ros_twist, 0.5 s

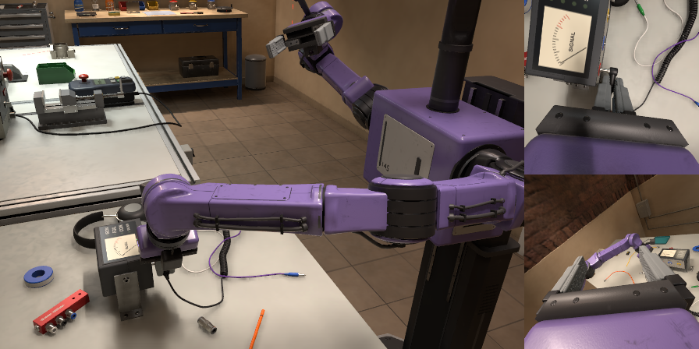R 377 -62 447, 61 79 -7, 74 -60 -32, 94. L 673 109 86, 7 -47 -88, -99 -10 -2, 10. Base. Camera 692 800 610, -25 -86 -45, -96 27 2

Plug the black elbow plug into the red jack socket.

right_twist: {linear: {x: 0.000, y: 0.000, z: 0.000}, angular: {x: 0.00, y: 0.00, z: 0.00}}
right_gripper: {position: 0.094}
left_twist: {linear: {x: 0.001, y: 0.001, z: 0.000}, angular: {x: 0.00, y: 0.00, z: 0.00}}
left_gripper: {position: 0.000}
cmd_vel: {linear: {x: 0.000, y: 0.000}, angular: {z: 0.000}}
